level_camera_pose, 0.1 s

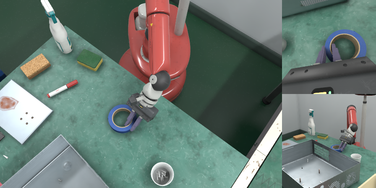R -43 1027 324, -49 69 -53, -74 -1 67, 19. Camera 1047, 0 91 41, 100 0 0
R489757331451569447426499567019

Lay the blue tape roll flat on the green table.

R489756331451569447426499567000
